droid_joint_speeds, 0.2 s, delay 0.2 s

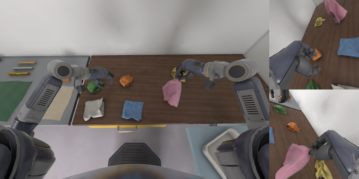R joints 80 53 -72 113 77 -69 -20, 458 -226 1032, 18 16 -97, 74 63 25, 0, tips 15 41 125, 22 53 126, 6 52 126, -13 47 122, -28 49 109. L joints 67 50 -77 107 74 -70 -28, 454 153 973, 8 -12 -99, -55 83 -14, 36, tips 15 -22 124, 21 -72 125, 4 -72 125, -12 -73 122, -28 -74 109. Torso joints 622. Base. Head 0 57. Camera 102 0 1469, 54 0 -84, 0 -100 0

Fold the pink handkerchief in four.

[-0.06, 0.01, -0.01, 0.08, -0.24, 0.01, 0.34, 1.00, 0.000, 0.000, 0.000, 0.000, 0.000, 0.000, 0.000, 0.000, 0.000, 0.000, 0.000, 0.000, 0.000, 0.000, 0.000, 0.07, -0.09, -0.03, -0.01, 0.03, 0.05, -0.12, 0.63, 0.000, 0.000, 0.000, 0.000, 0.000, 0.000, 0.000, 0.000, 0.000, 0.000, 0.000, 0.000, 0.000, 0.000, 0.000, 0.000, 0.000, 0.000, 0.00, 0.00, 0.00]
